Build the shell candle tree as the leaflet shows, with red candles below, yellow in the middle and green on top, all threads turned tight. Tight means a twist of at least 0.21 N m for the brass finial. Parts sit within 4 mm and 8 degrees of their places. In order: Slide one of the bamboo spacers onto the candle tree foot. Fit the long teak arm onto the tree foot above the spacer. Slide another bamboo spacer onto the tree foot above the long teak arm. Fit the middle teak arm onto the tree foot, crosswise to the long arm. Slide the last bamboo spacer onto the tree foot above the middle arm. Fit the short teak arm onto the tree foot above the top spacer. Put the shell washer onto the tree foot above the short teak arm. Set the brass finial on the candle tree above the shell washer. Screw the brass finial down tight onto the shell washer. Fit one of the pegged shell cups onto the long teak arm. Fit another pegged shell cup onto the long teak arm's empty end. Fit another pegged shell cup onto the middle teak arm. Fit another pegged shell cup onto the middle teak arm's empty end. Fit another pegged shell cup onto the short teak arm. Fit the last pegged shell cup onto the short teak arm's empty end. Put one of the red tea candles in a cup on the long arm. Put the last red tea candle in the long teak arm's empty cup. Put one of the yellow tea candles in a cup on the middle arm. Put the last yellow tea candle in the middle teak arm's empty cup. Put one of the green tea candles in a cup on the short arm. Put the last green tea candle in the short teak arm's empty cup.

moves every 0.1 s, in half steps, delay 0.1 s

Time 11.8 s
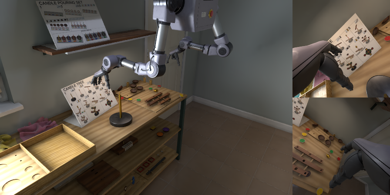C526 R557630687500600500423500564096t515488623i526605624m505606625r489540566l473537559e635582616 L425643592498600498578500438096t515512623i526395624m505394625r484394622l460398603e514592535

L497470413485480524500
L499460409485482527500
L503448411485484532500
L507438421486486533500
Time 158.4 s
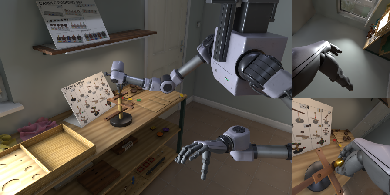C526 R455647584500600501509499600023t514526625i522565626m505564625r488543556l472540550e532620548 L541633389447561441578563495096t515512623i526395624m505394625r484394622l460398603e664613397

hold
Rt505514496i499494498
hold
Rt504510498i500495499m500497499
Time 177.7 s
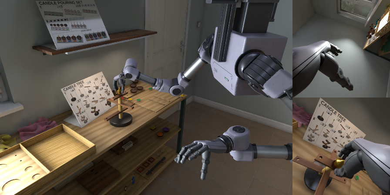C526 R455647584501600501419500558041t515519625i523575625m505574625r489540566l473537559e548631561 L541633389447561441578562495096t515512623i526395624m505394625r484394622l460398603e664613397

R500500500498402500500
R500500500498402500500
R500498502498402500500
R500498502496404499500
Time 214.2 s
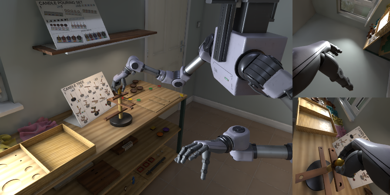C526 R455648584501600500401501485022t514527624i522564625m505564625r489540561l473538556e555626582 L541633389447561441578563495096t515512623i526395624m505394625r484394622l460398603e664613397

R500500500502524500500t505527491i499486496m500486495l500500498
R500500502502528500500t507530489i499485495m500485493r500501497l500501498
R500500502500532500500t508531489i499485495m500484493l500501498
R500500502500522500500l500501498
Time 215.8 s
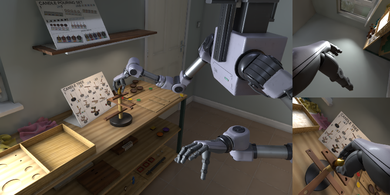C526 R455648584500600500405500531022t513527624i522564625m505564625r488543556l472540551e553630571 L541633389447561441578563495096t515512623i526395624m505394625r484394622l460398603e664613397

R500500500500526500500
R500500500500520500500
hold
hold
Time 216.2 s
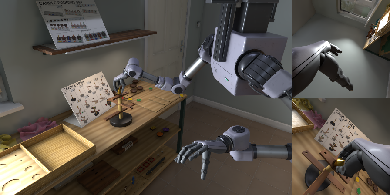C526 R455648584500600500409500542022t513527624i522564625m505564625r488543556l472540551e552631567 L541633389447561441578563495096t515512623i526395624m505394625r484394622l460398603e664613397

R500500500500510500500t510531488i499483494
R500500500500518500500
R500500500500516500500
hold
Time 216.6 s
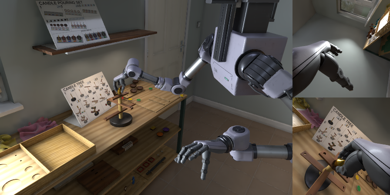C526 R455648584500600500412500548022t513527624i522564625m505564625r488543556l472540551e552631566 L541633389447561441578563495096t515512623i526395624m505394625r484394622l460398603e664613397

hold
R500500500500514500500
R500500500500526500500
R500500498500520500500
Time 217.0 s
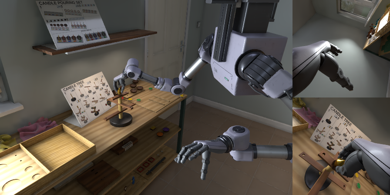C526 R455648584500600500415500553022t514527624i522564625m505564625r488543556l472540551e551631564 L541633389447561441578563495096t515512623i526395624m505394625r484394622l460398603e664613397

hold
Rt511531488
hold
R500500500500504500500
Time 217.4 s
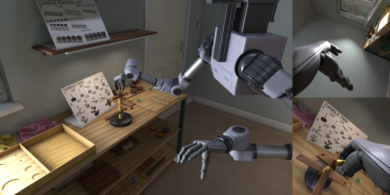C526 R455648584500600500420500560022t514527624i522564625m505564625r488543556l472540551e550631562 L541633389447561441578563495096t515512623i526395624m505394625r484394622l460398603e664613397

R500500500500512498500t505530488
R500500500500520498500
R502500500500514500500t499527489
hold
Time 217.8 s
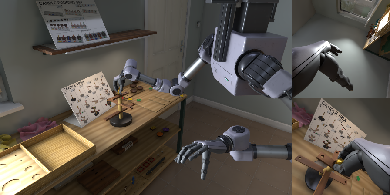C526 R454648584500600500424500565019t522529624i522563625m505564625r488543556l472540551e548631560 L540633389447561441578563495096t515512623i526395624m505394625r484394622l460398603e664613397

Rt497526489m500483492
Rt496526489
Rt498519493i499489496m500487495
Rt499507498i500496499m500495498
Rt501500500i500501500m500499500
Rt500499500m500501500
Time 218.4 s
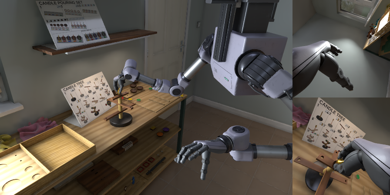C526 R454648584500600500426500567018t523530623i522563625m505565625r488543556l472540551e548631560 L540633389447561441578563495096t515512623i526395624m505394625r484394622l460398603e664613397

hold
Rt499499500i500500499m500501500
Rt499497500i500502500m500502500
Rt497493500i501507500m500506499r500499503l500499502
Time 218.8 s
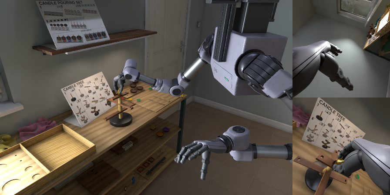C526 R454648584500600500426500567023t524528624i522565625m505567626r488543556l472540551e548631560 L541633389447561441578563495096t515512623i526395624m505394625r484394622l460398603e664613397

Rt493489500i501511500m500508499r500499505l501498505
Rt493493501i501509500m500506500r500499505l501497506
Ri500503500r500499505l500498505
Rr500499505l500499504
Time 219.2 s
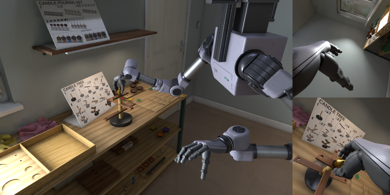C526 R455648584500600500426500567041t517519624i523576625m505575625r488542561l473538556e548631560 L541633389447561441578563495096t515512623i526395624m505394625r484394622l460398603e664613397

Rt499501500r500499504
Rr500499503
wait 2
R500500500500498500500
R500500500500494500500
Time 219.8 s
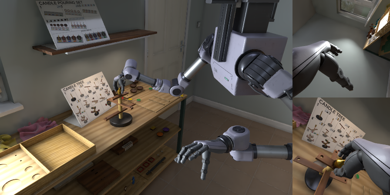C526 R455648584500600500426500567040t516519624i523575625m505575626r489540566l473537559e548631560 L541633389447561441578563495096t515512623i526395624m505394625r484394622l460398603e664613397

R500500500500490500500
R500500500500490500500
hold
hold
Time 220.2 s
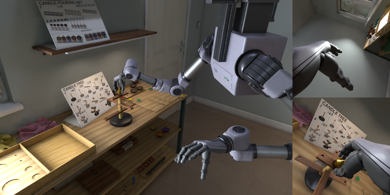C526 R455648584500600500422500563040t516519624i523575625m505575626r489540566l473537559e549631561 L541633389447561441578563495096t515512623i526395624m505394625r484394622l460398603e664613397

hold
Rt499503500i500497500m500496500
Rt499505500i500495500m500494500
hold
Rt500504500i500495500m500494500
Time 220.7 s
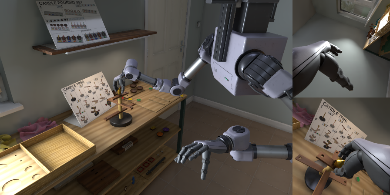C526 R455648584500600500422500562035t515522624i523572625m505572626r489540566l473537559e549631561 L541633389447561441578563495096t515512623i526395624m505394625r484394622l460398603e664613397

Rt500504500i500495500m500494500
Rt500504500i500495500m500494500
Rt500502500i500495500m500497500
Ri500499500m500498499
